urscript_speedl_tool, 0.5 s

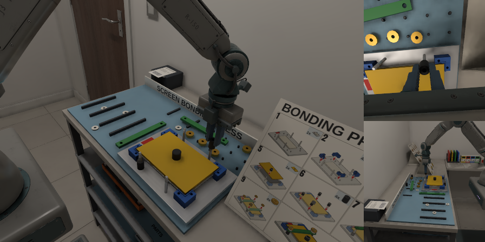R 117 391 477, 0 100 0, 69 0 -72, 18. Base. Camera 1323, 4 58 82, 100 -7 0

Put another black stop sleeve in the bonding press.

speedl(in_tool([0.001, 0.001, 0.099, 0.00, 0.00, 0.00]), a=5)
rq_move(255)
set_base([0.000, 0.000, 0.000])
